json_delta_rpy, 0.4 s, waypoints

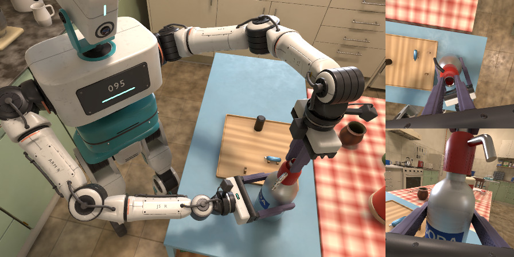R 580 275 949, 37 92 -10, 93 -37 1, 96. L 574 262 1115, 0 0 -100, 85 -53 0, 25. Base. Camera 695 -151 1677, -50 38 -78, 60 80 0

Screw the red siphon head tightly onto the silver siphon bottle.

{"right": {"position": {"x": 0.6, "y": -0.1, "z": -0.1}, "rotation": {"roll": 0.1, "pitch": 0.3, "yaw": 0.1}, "grip": 0.67}, "left": {"position": {"x": -0.3, "y": 0.7, "z": -1.3}, "rotation": {"roll": -0.3, "pitch": -0.1, "yaw": -46.9}, "grip": 0.00}, "base": {"forward": -0.2, "left": 0.0, "turn_left": 0.0}}
